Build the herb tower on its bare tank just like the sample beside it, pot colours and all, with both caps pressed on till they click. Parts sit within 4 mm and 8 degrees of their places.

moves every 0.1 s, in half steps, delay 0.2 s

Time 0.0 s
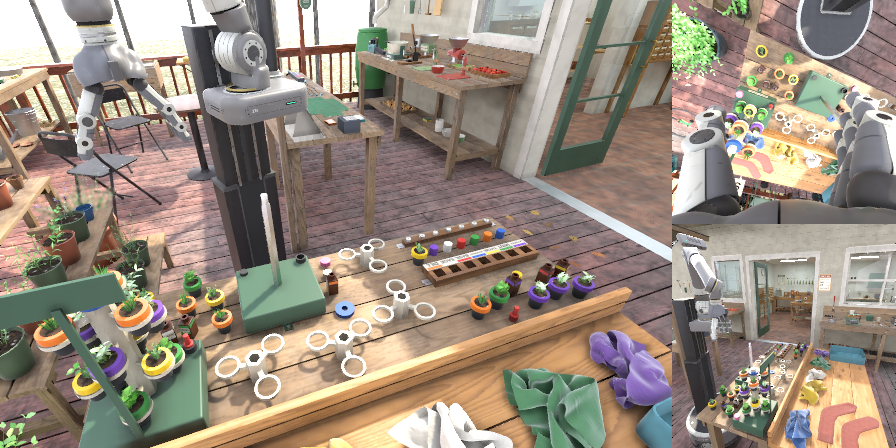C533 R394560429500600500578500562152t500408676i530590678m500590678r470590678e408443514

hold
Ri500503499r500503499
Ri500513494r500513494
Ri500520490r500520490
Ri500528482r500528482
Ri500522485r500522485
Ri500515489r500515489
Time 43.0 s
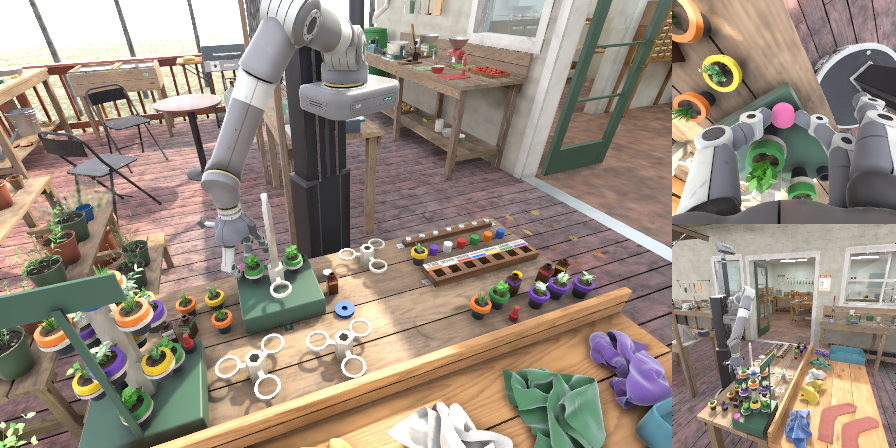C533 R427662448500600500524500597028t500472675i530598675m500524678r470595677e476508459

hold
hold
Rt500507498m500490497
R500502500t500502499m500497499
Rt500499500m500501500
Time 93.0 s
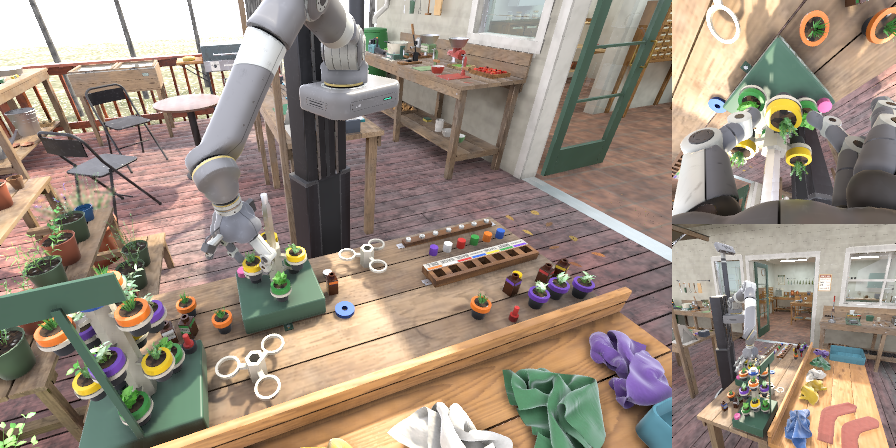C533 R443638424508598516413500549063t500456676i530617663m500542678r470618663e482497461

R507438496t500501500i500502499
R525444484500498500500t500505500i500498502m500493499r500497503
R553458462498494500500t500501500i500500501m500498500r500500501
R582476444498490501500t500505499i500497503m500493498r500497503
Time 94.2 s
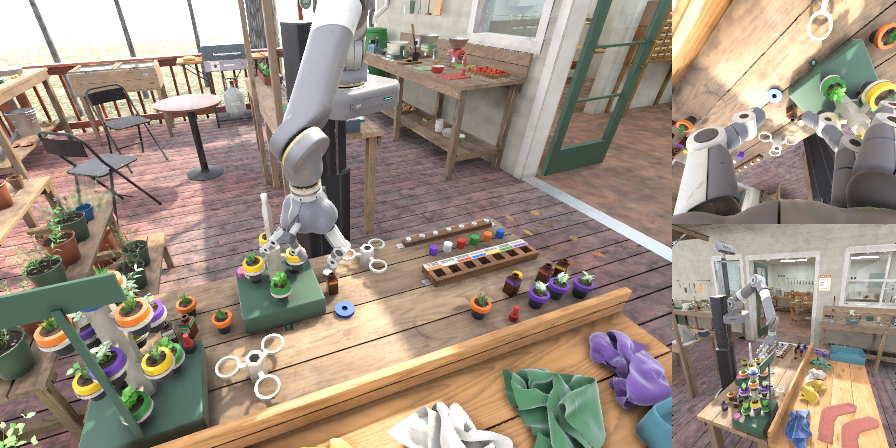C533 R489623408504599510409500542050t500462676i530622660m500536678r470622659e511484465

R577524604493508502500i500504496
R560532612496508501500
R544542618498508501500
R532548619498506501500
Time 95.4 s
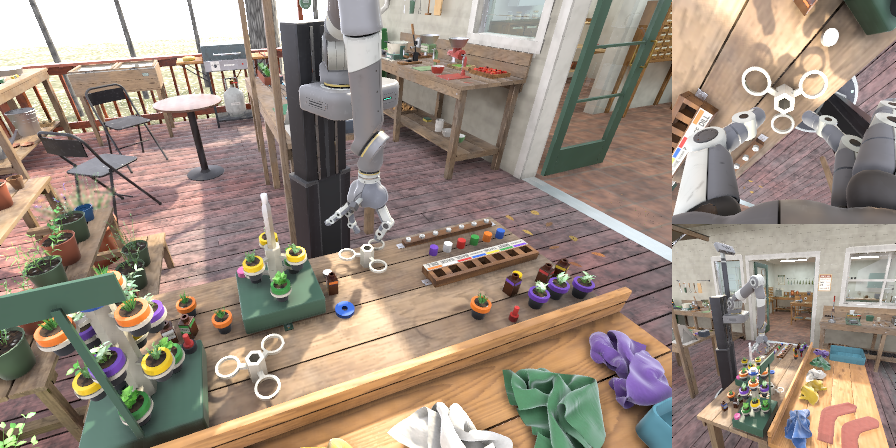C533 R519653473500600500416500554051t500462675i530622659m500536678r470622659e507486464

hold
R500500500
hold
hold
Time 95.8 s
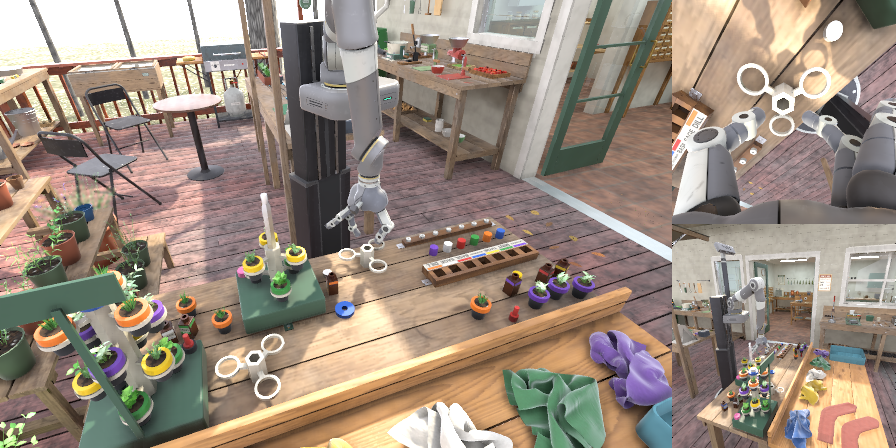C533 R519655474500600500416500554051t500462675i530622659m500536678r470622659e504489462

hold
hold
R500524500
R500548498
R500550500
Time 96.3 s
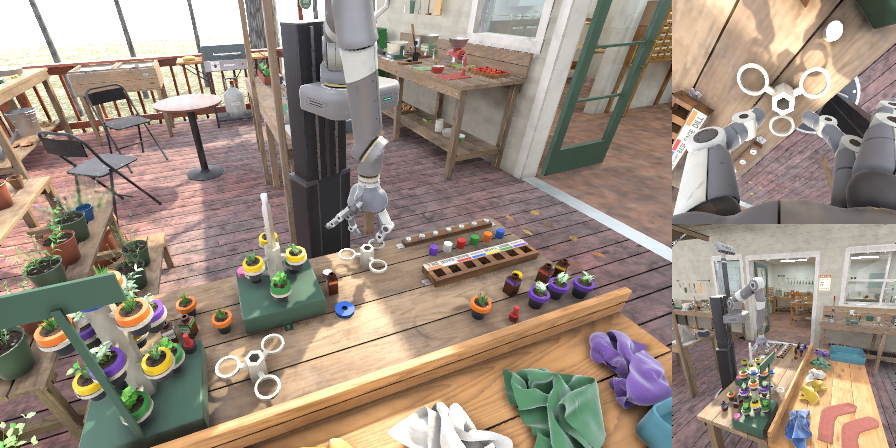C533 R519656474500600500416500554051t500462675i530622659m500536678r470622659e504489462

R498542500t500503500i500503497m500496500r500503497
R500528502t500504500
R500514500t500504500m500495500
R500506500t500504500m500496500r500503497
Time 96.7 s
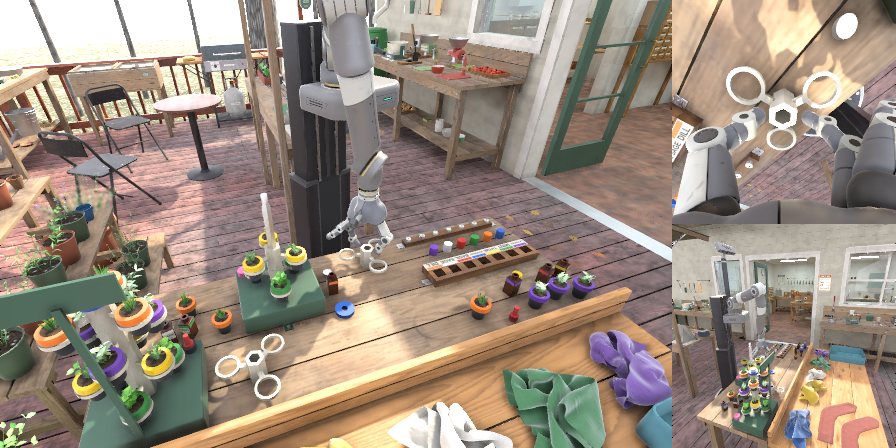C533 R519666474500600500416500554048t500463676i530622660m500534678r470622660e502500457

R500504500t500504500m500496500
Rt500504500m500496500
Rt500504500m500496500
Rt500504500m500496500
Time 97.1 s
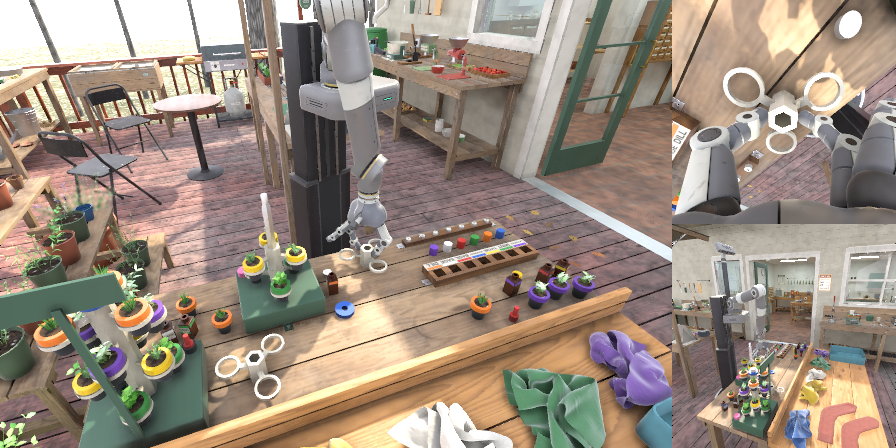C533 R519668474500600500416500554039t500467675i530621660m500529678r470621660e501503456

Rt500501500i500503497m500497499
R500496500t500507498i500501499m500489496r500501499
R500476500t500512496i500497503m500481493r500497503
R498452500t500514496i500494505m500479493r500493505
R493432496t500514496i500492506m500479493r500492506
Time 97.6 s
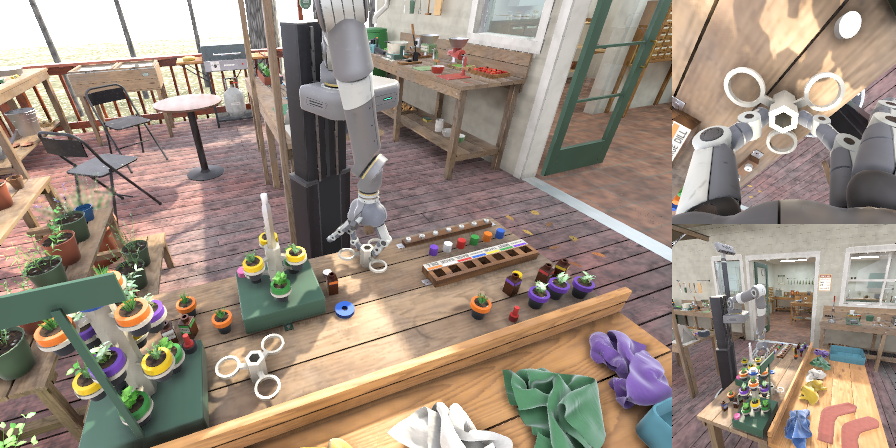C533 R519667474500600500416500554034t500469676i530620661m500526677r470620661e501503456

R482418491i500492506r500492506
R461406482500502500500i500494504r500492505
R445400474502504500500i500495503r500493504
R434398469502504500500
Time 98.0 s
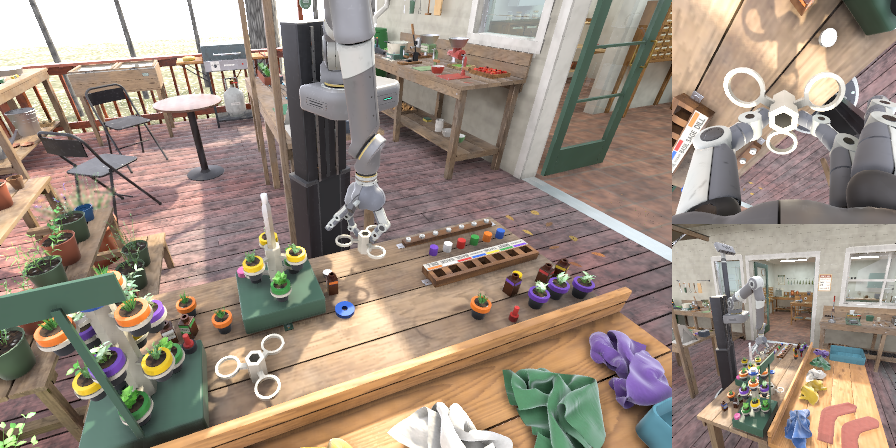C533 R516651472500600500416500554032t500470675i530611668m500526677r470612668e503487463

R430402466500504500500i500495503r500494503
R429404463500506500500i500494503r500493504
R425404462502506500500
R425404462501504502500i500495502r500494503e518450566
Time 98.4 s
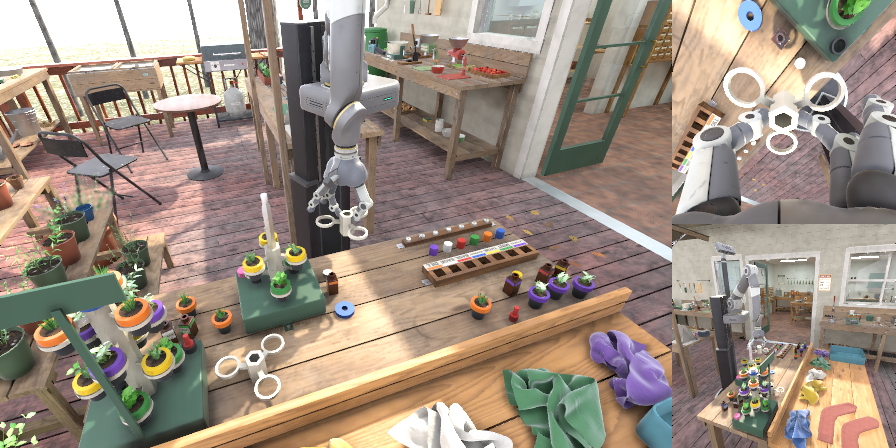C533 R501628465501600499418501557032t500470675i530606671m500526677r470603672e506464481

R425404462501504502500i500495502r500497501e503458561
R423404462502504500500i500494503r500498501
R421406462502504500500i500495502r500498501
R422408460501506502500
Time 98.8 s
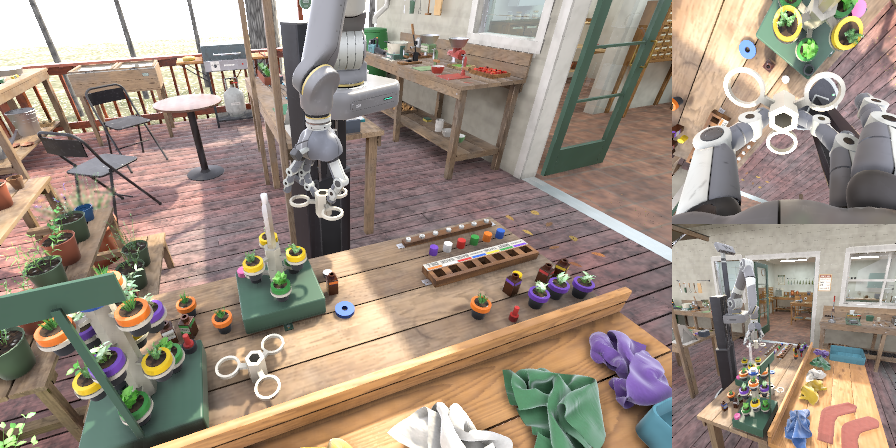C533 R485606457501600500420501560032t500470675i530599674m500526677r470597676e509452497

R422408456500506502500
R422410451500504502500
R424420450502504500500
R434442450502504500500
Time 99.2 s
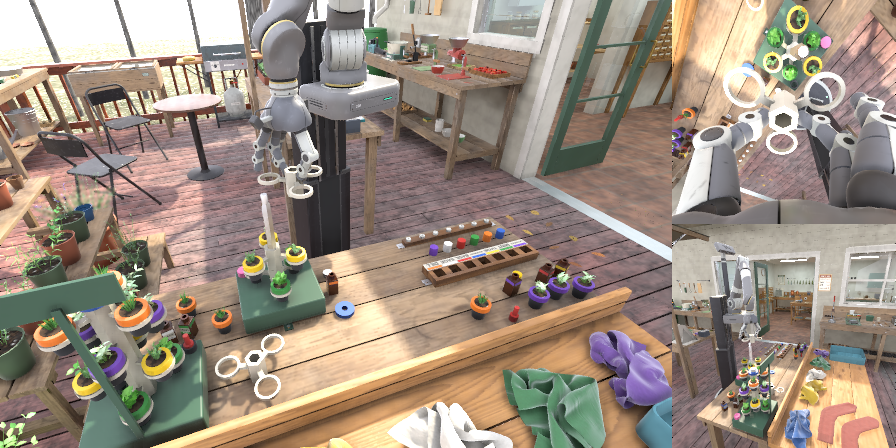C533 R468585448501600499422501563032t500470675i530595676m500526677r470595676e506447506

R447468458
R466500471500502502500
R483520485
R493518494
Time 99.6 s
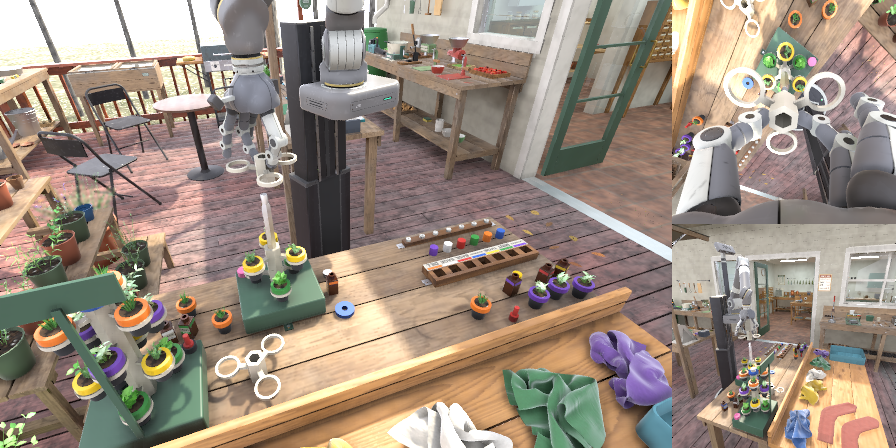C533 R455575438500600500424500565032t500470675i530595676m500526677r470595676e503448503

hold
R500500500
hold
hold
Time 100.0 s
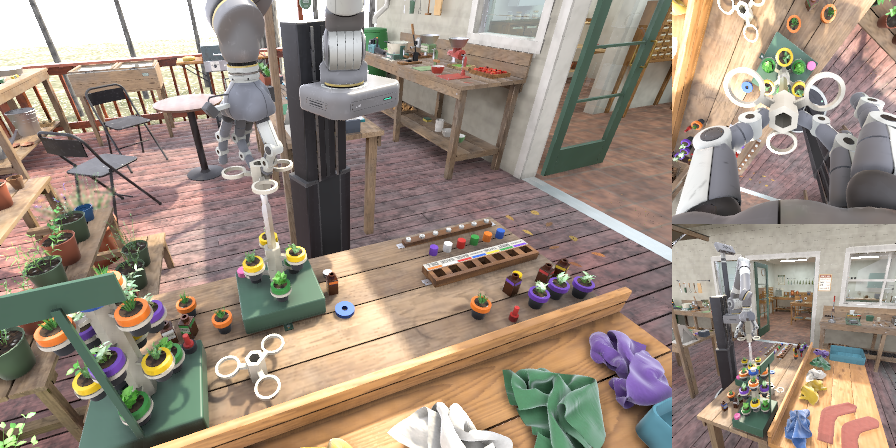C533 R453578436500600500424500565032t500470675i530595676m500526677r470595676e502450500

R500510500
R500522500499500498500
R500528500
R500530500
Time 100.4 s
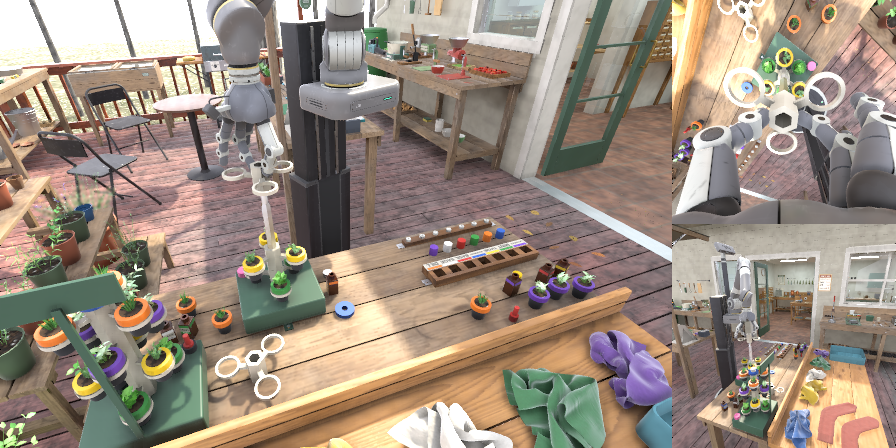C533 R454579436500600500424500565032t500470675i530595676m500526677r470595676e502450499

R502532500
R502532500
R500536500
R498542500
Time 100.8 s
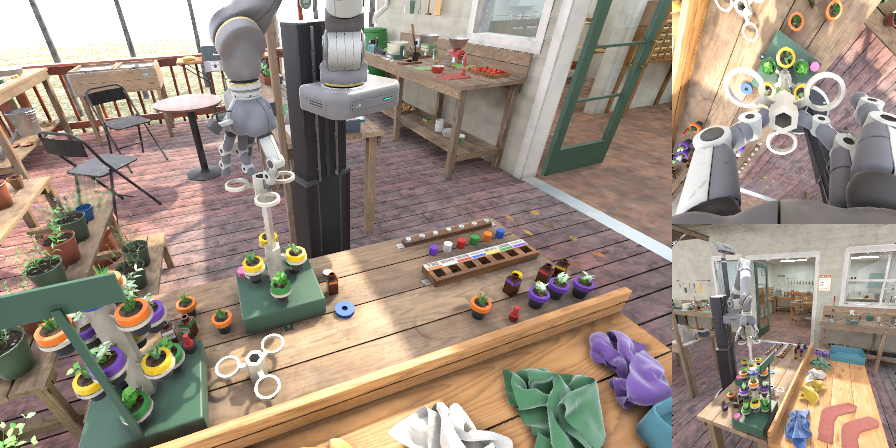C533 R454586436501600499424501565032t500470675i530595676m500526677r470595676e501453495

R500558500
R502574500
R500584502
R500584500
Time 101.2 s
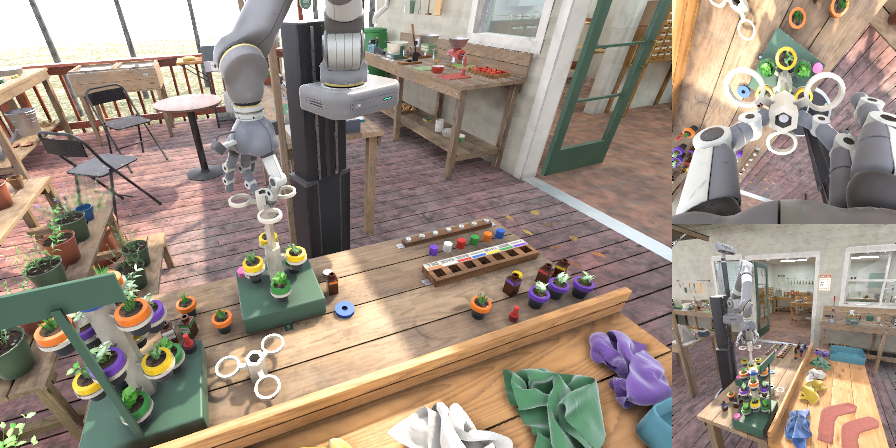C533 R454598436501600500424501565032t500470675i530595676m500526677r470595676e500457489

R500570500e475534467
R500552500
R500534502
R500520502t500510497m500485496
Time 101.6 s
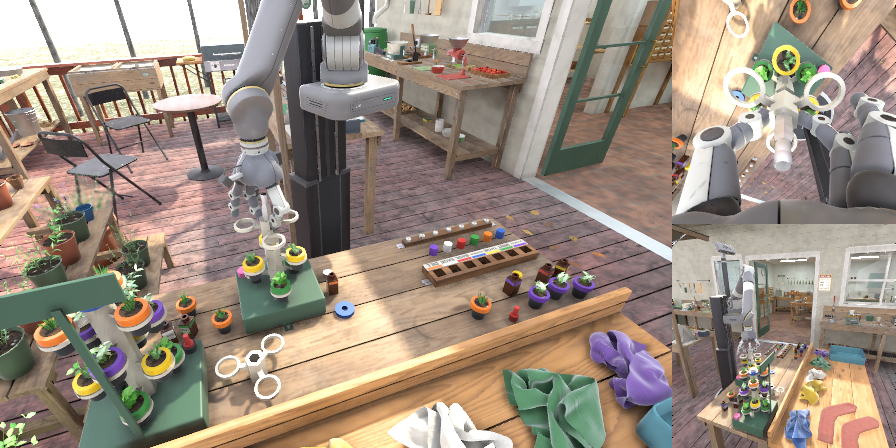C533 R453615436501600500424501565032t500470675i530595676m500526677r470595676e495466479

R500510500t500504499m500495499
R500504500t500499500m500501500
Rt500498500m500502500
R500500500t500497500m500503500
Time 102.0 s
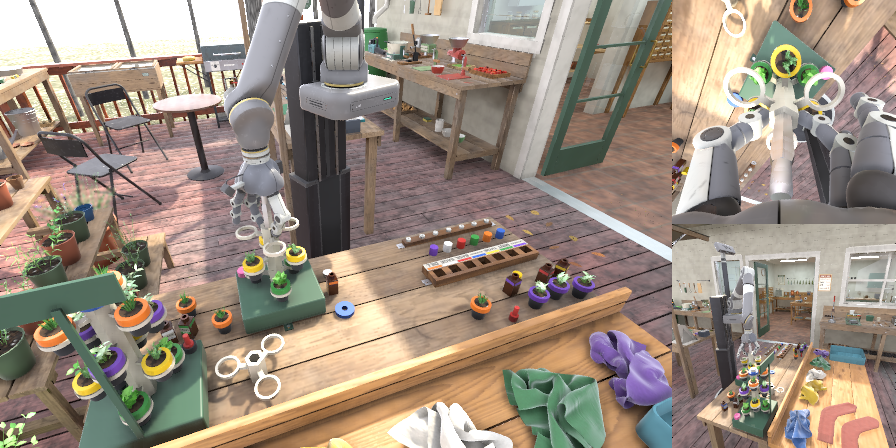C533 R453620436501600499424501565034t500470675i530595676m500527678r470595676e493469476

Rt500496500m500504500
Rt500493500i500514493m500506500r500514492
Rt500495500i500517491m500506500r500520488
Ri500521488r500522486
Ri500517488r500516489
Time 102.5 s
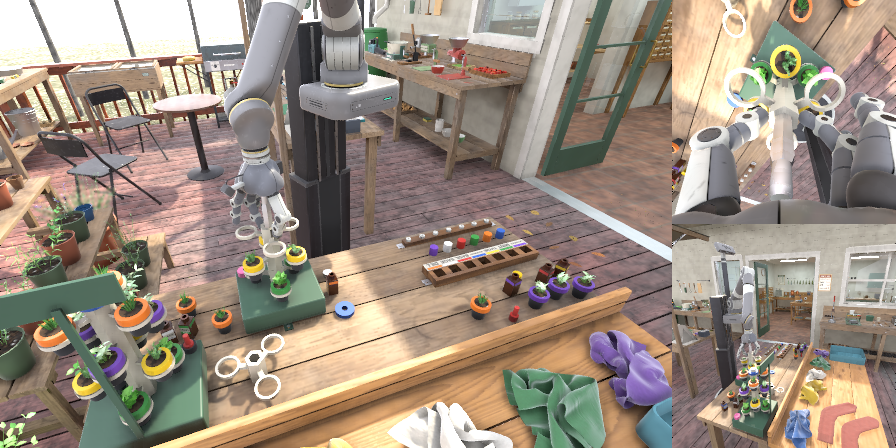C533 R453620436501600499424501565043t500465676i530597675m500532678r470597675e493470476

R500488500t500493500i500513490m500507500r500511492
R500466500i500506495m500507500r500506495
R509452506i500505496r500503497
R521452514500498500500i500504496
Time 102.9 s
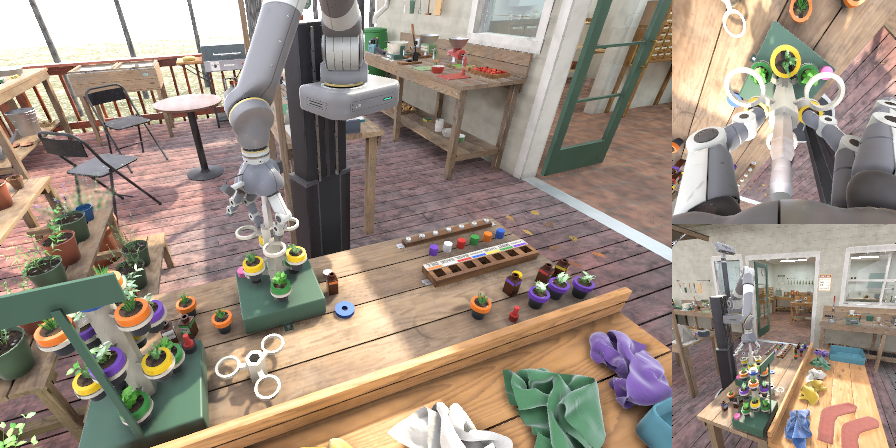C533 R453619436501600499424501565052t500462676i530619662m500537678r470622660e493469477

R546470524500496500500r500503497
R575496538502494500500i500503497r500504496
R596516543502492500500i500505496
R610528540500490500500
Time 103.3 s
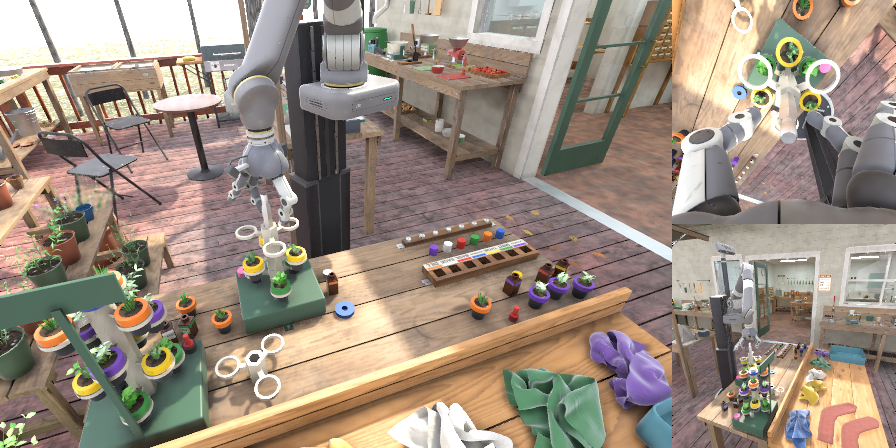C533 R459610439501600499423501564063t500456676i530622660m500542678r470621660e499462484

R616534531500490500500i500503497r500503497
R621534520500490500500
R624532509500488500500
R624532498502488499500
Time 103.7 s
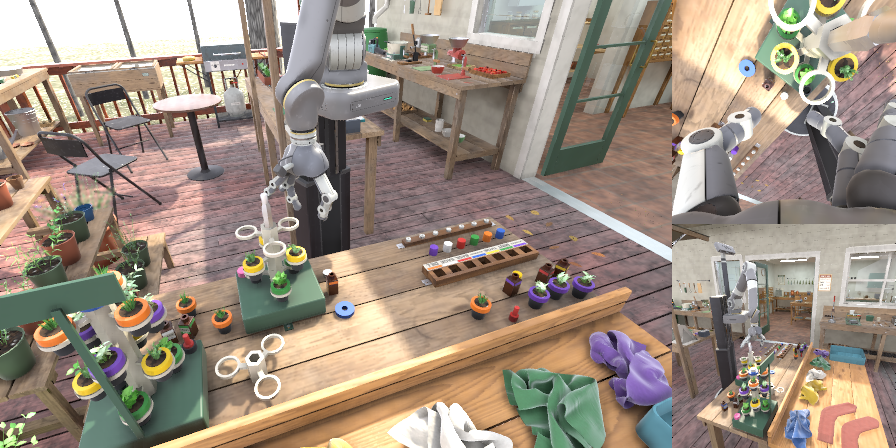C533 R482615448500600499419501559063t500456676i530625656m500542678r470622660e509459487

R624530492502490499500r500503497e564522491
R623528486500490500500
R622528481498488500500
R622528481498488500500r500503497
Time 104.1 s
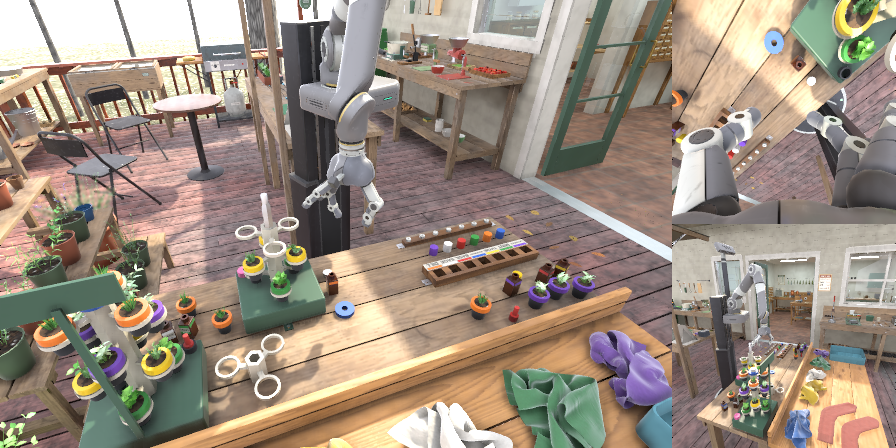C533 R510622449500600500414500552063t500456676i530625656m500542678r470621661e524463486

R623528479500490498500
R621526477500490498500r500503497
R621526477500488500500r500503497
R621528477498488500500r500503497
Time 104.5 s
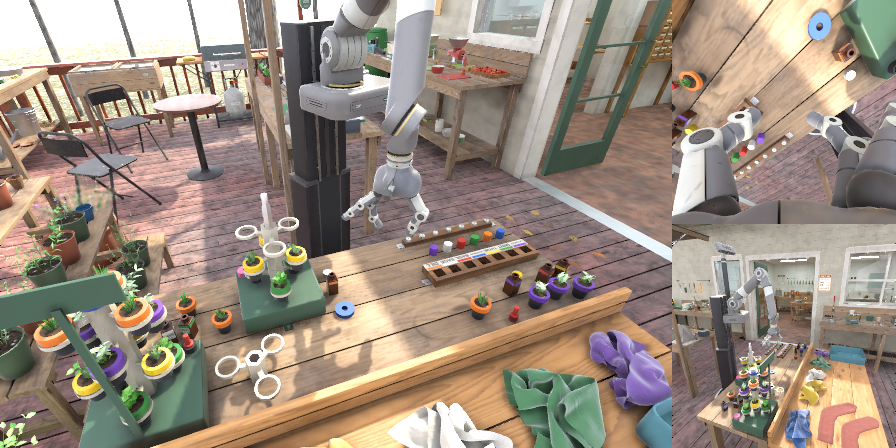C533 R537629445500600500410500544063t500456676i530625656m500542678r470619662e542470486

R622528475499490498500r500503497
R620526475500490498500
R620526475500488500500
R620528475498488500500
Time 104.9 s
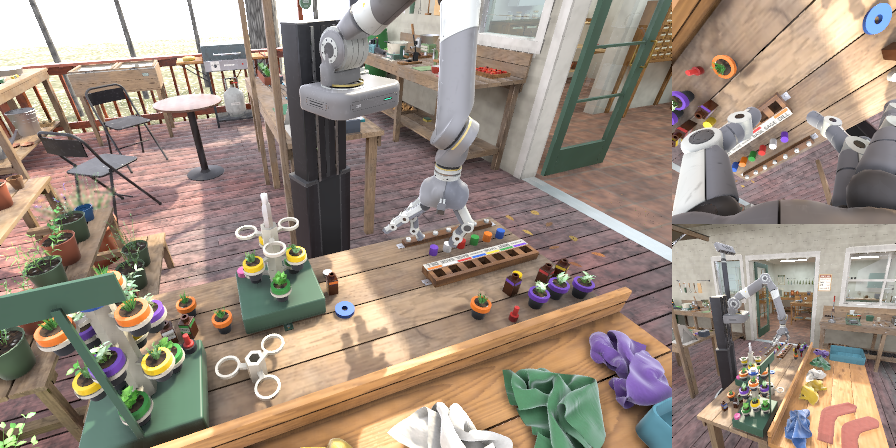C533 R565635440500600500407500536063t500456676i530625656m500542678r470616664e559481489

R622530475499490498500r500506495
R620528473499490498500e542568504
R620530473498488500500e539576502
R620532475498488500500r500505496e536584503
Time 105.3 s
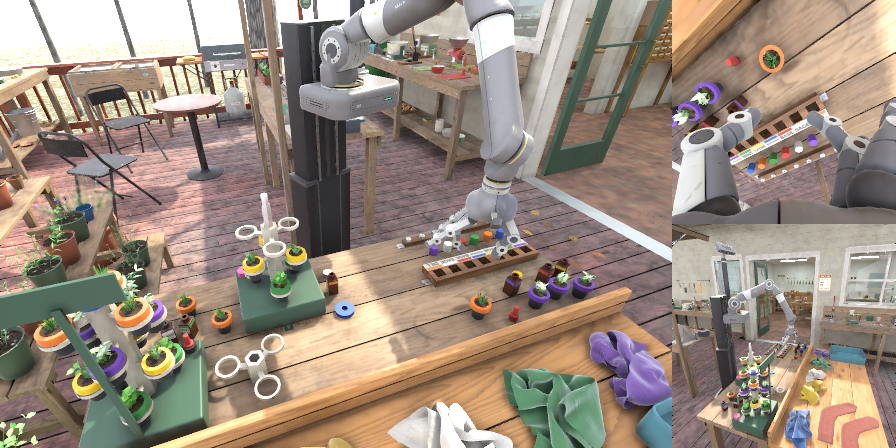C533 R592641435500600501404499528063t500456676i530625656m500542678r470616665e573495493

R611536476499490498500r500505496
R599540477499492498500r500505496
R582542479499494498500r500504496
R555544485499494498500
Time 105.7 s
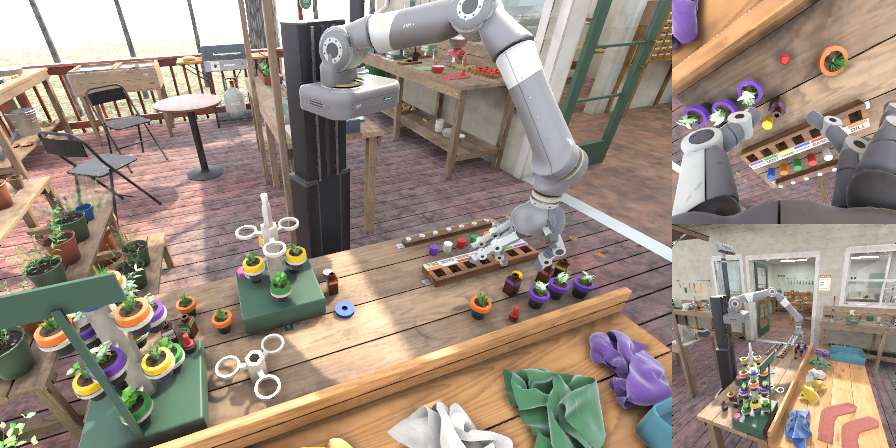C533 R619649429499600501402499520063t500456676i530625656m500542678r470620661e582515493

R530540489
R510522492
hold
hold
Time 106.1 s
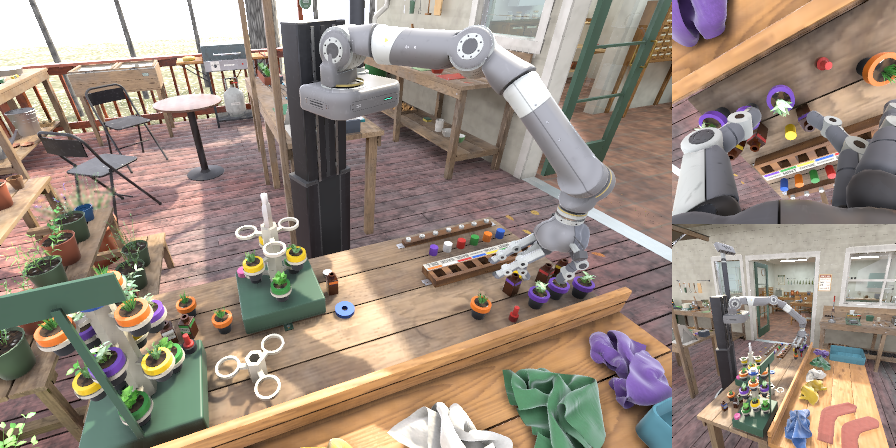C533 R632658427499600500401499516063t500456676i530625656m500542678r470624657e583534492

R500500500
hold
hold
hold
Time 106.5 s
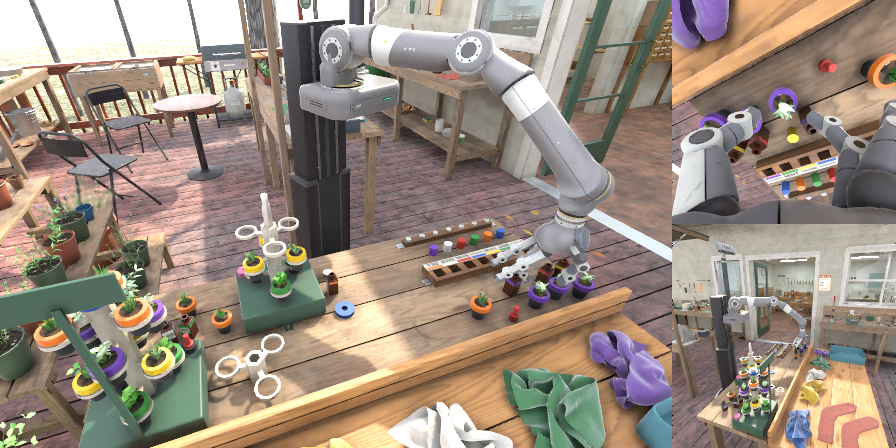C533 R633659426500600500401500516063t500456676i530625656m500542678r470624657e583535491

hold
hold
R499500498
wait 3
R500522500
R498546500
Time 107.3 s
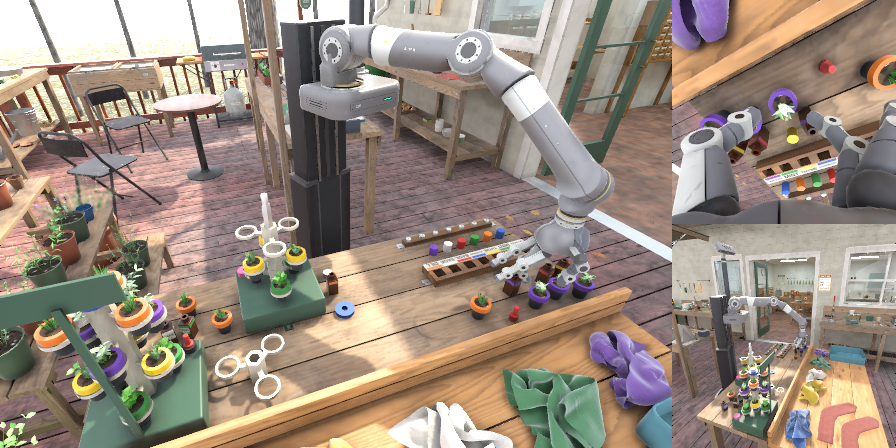C533 R632659426500600500401500516063t500456676i530625656m500542678r470624657e583535491

R498552500
R500542498t500504500m500496500
R500528500t500505500m500495500
R500516500
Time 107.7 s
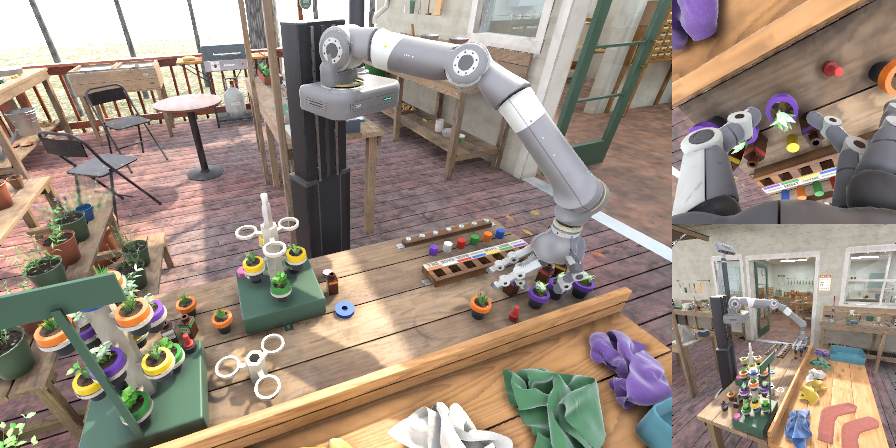C533 R632667426499600500401499516063t500456676i530625656m500542678r470624657e581543490

R500506498t500505500m500495500
R500502498t500505500m500495500
R498502500m500495500
Rt500505500m500495500
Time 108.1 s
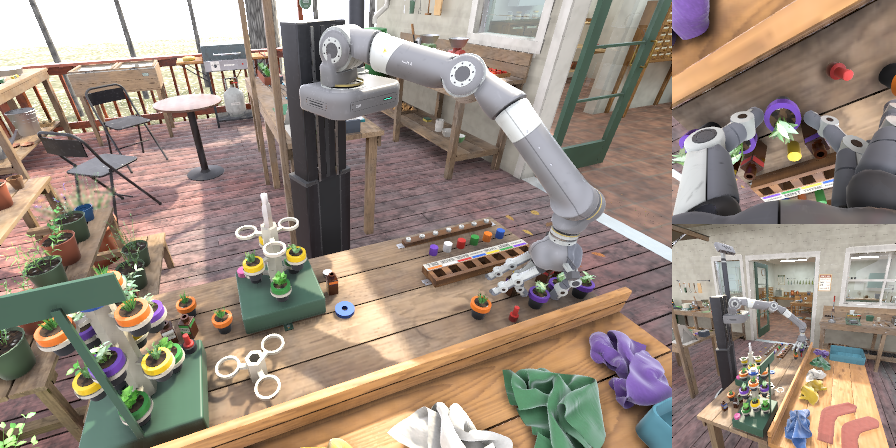C533 R632671426500600500401500516054t500460676i530625656m500537678r470624657e580547490

Rt500501500m500499500
Rt500504499i500497503m500494498r500498502
R500496500t500507498i500493506m500488497r500493506
R500476502t500509498i500493506m500485496
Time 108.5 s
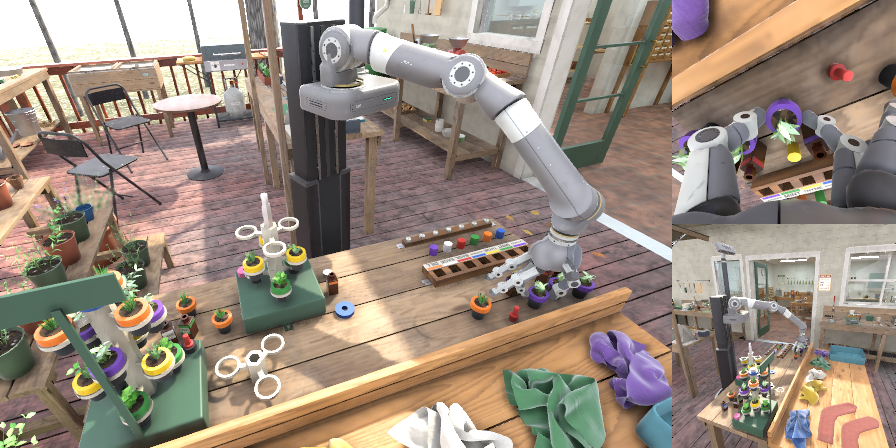C533 R632671426500600500401500516047t500464676i530625656m500534678r470624657e580547490

R500454500500498500500t500509498i500492506r500492506
R490440498500494500500t500510498i500492506m500485497r500492506
R474438498500488500500i500492506r500492506
R446440495500474500500i500492505r500492505
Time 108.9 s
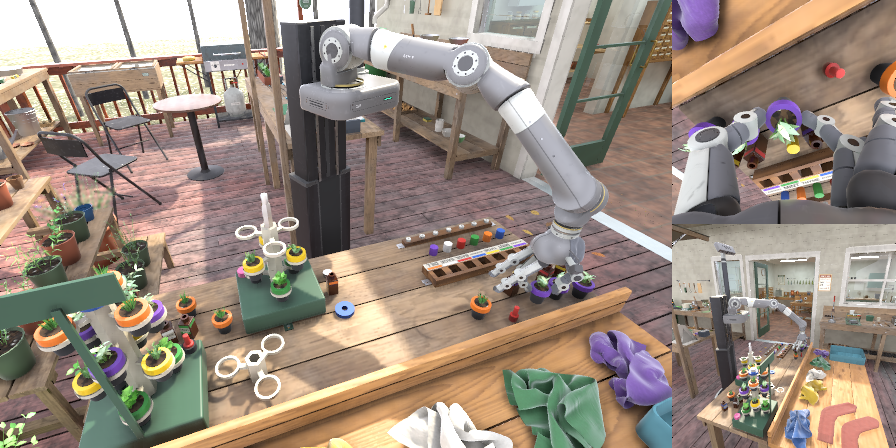C533 R632664426500600500401500515045t500464676i530617663m500533677r470616664e582542490

R418442492502460500500i500492505r500492505
R398446489502452500500i500492505r500492505
R387450488501448502500i500492505r500492505
R381454489501444502500i500492505r500492505
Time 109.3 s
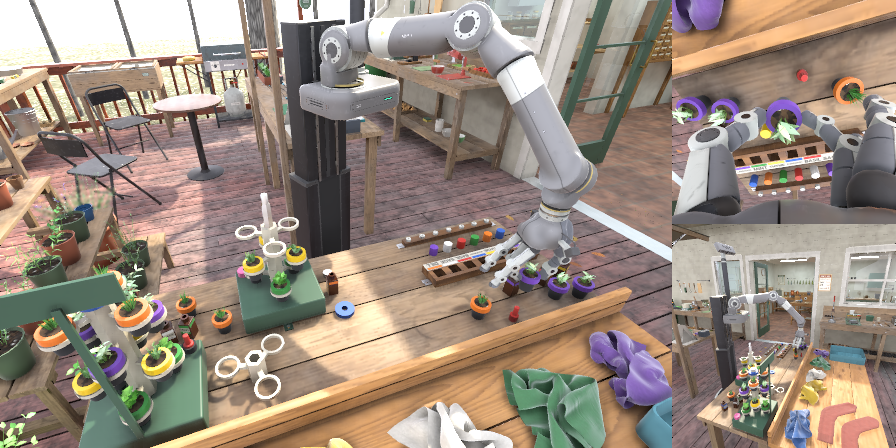C533 R618651424501600500400501491045t500465676i530607670m500533678r470607670e580521489

R382456487502442500500
R378456486502442500500
R380456486500444502500
R382458487500444502500i500500499r500500499
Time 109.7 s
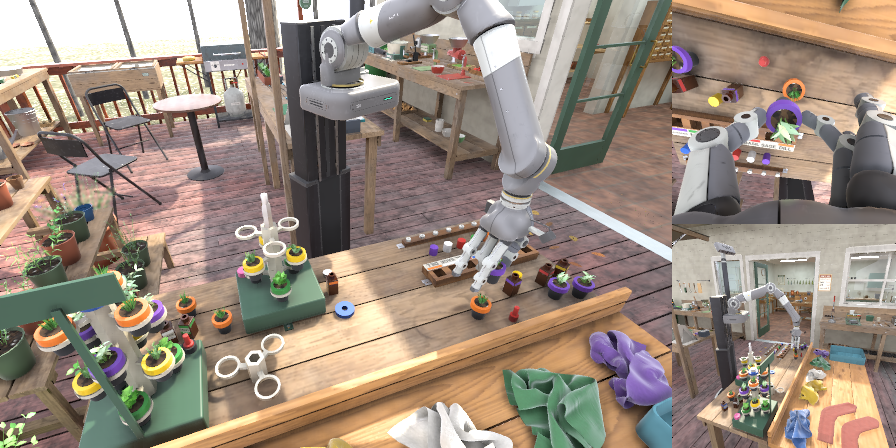C533 R592641421501600500414501449045t500465676i530599675m500533678r470598675e566500482

R381458489501442502500
R380458486502442500500
R380458486502444500500i500497501r500497501
R379460488501442502500e400458489
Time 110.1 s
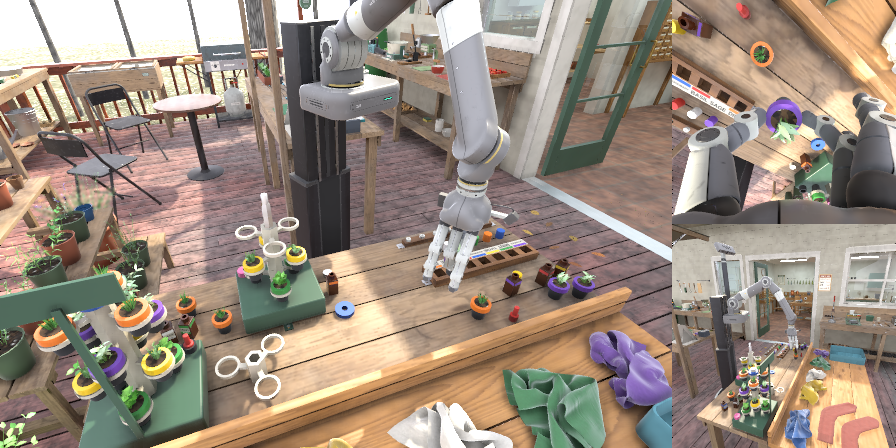C533 R565632418500600499445500417045t500465676i530598675m500533678r470597675e547486476

R381460491501442502500e399464493
R381460491502442500500e403466500
R379460490502442500500
R379460490500442500500
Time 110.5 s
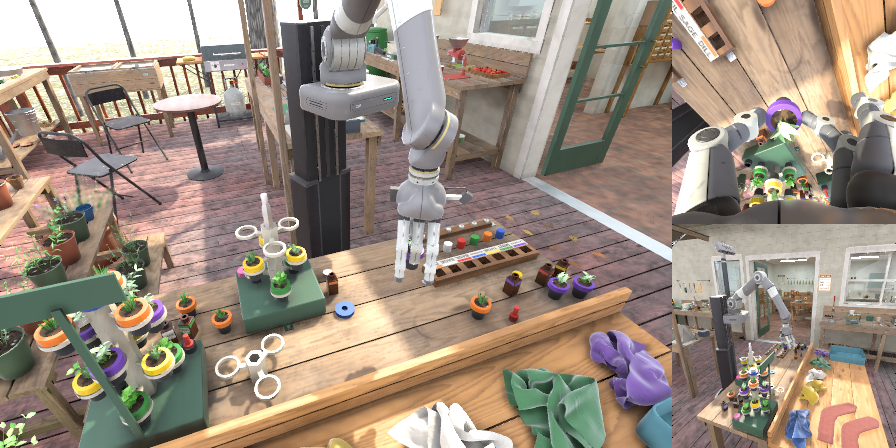C533 R538622415500600499487499401045t500465676i530595676m500533678r470595676e525476473

R380460494500442500500
R379462498502442500500
R378464500502442500500
R379466507500442500500
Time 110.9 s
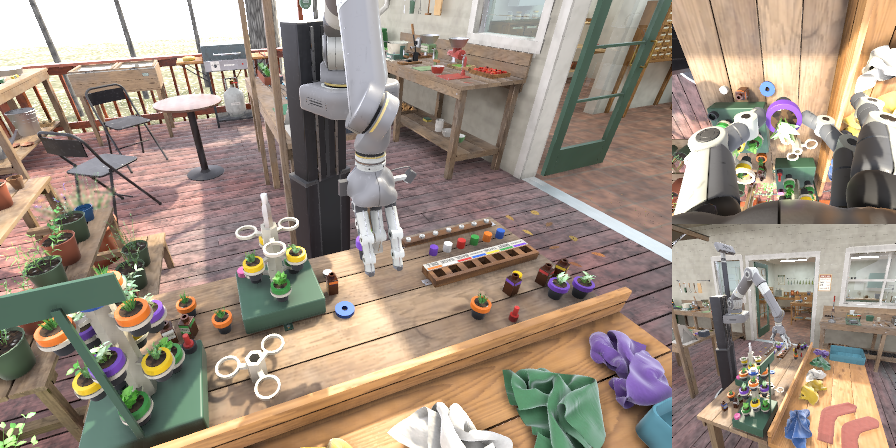C533 R511613413501600499532499405045t500465676i530595676m500533678r470595676e503469476

R379470515500440502500
R379476521500440502500
R384482524502444500500
R397494525502450500500
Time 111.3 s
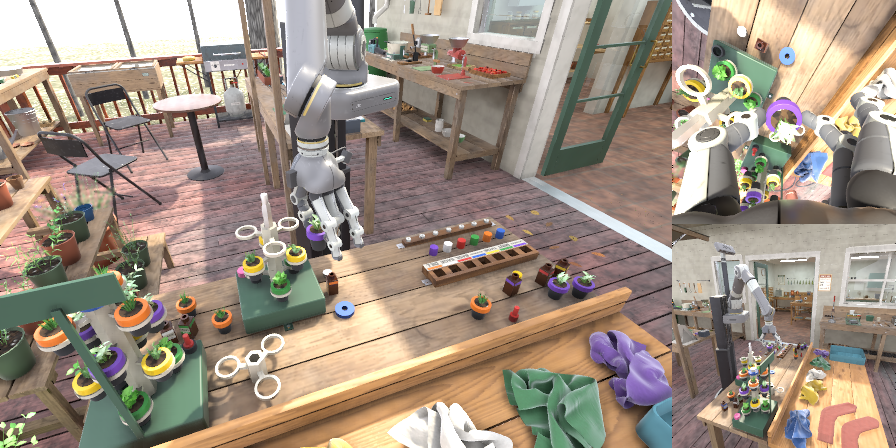C533 R483606415500600499571499430045t500465676i530595676m500533678r470595676e484465482

R413508526500458500500
R444522519500472500500
R468530511500486502500
R489520503500494502500
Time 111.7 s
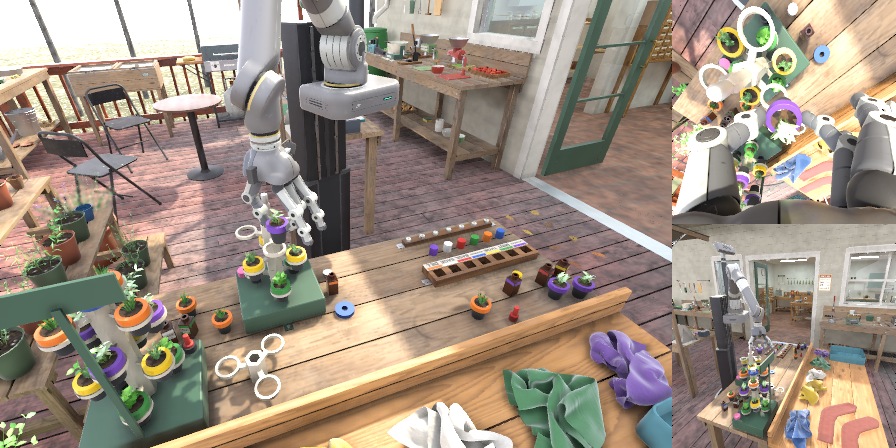C533 R462606420501600500591499459045t500465676i530595676m500533678r470595676e470465488

hold
hold
hold
hold
